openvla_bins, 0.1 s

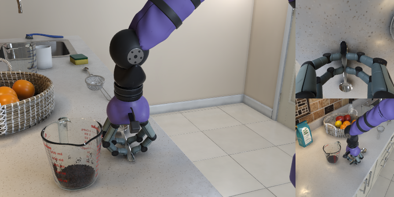R -48 119 746, -5 85 52, -97 8 -23, 8, tips 18 -13 130, 18 11 130, -18 9 131, -18 -10 131. Camera 374, 0 -94 -34

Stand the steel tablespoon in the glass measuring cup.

127 120 124 125 129 130 0 128 128 128 128 128 128 128 128 128 128 128 128
